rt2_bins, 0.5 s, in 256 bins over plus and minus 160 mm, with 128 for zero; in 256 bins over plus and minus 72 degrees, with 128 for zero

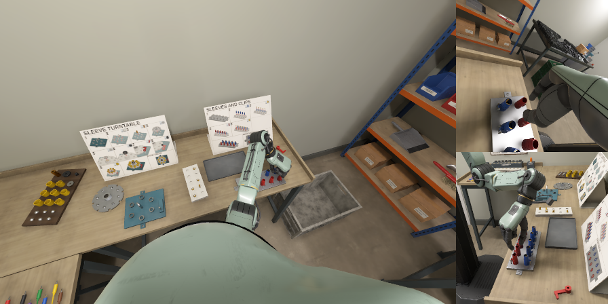R 485 -420 95, -2 -2 -100, -63 -78 3, 13, tips 19 33 148, 21 79 150, 8 51 83, -13 48 75. Base. Head -17 52. Camera 102 -24 884, 59 -18 -79, -29 -96 0

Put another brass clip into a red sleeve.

0 163 231 143 133 130 172 224 128 128 128 128 128 128 128 128 130 128 128 130 128 128 128 128 128
